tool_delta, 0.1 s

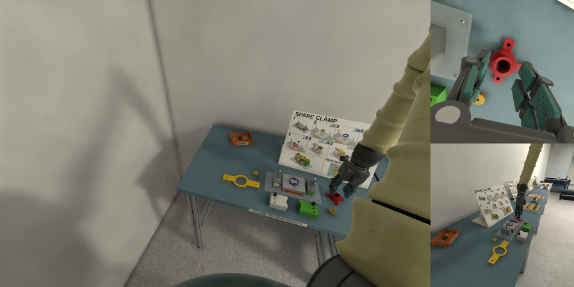R 552 638 462, 1 100 1, 95 0 -30, 44. Base. Camera 698, 0 63 78, 100 0 0

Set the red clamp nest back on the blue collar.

R501501506500500500500 B500500500
